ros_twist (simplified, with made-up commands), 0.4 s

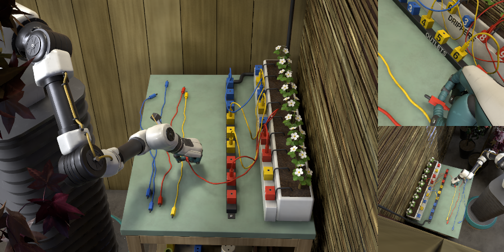R 300 -410 32, 8 17 -98, 90 -43 0, 2, tips 19 32 108, 19 53 110, 7 44 70, -10 41 62, -22 40 56. Base. Camera -593 -1267 1242, 55 52 -65, 66 -75 -4

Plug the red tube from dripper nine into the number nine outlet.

twist: {linear: {x: -0.003, y: -0.007, z: 0.035}, angular: {x: 0.00, y: 0.00, z: 0.00}}
gripper: {position: 0.000}
thumb: {thumb_x: 0.001, thumb_y: 0.006, thumb_z: -0.002}
index: {index_x: 0.001, index_y: -0.005, index_z: -0.004}
middle: {middle_x: 0.000, middle_y: 0.000, middle_z: -0.003}
ring: {ring_x: 0.000, ring_y: 0.000, ring_z: -0.002}
little: {little_x: 0.000, little_y: 0.001, little_z: -0.002}
cmd_vel: {linear: {x: 0.000, y: 0.000}, angular: {z: 0.000}}
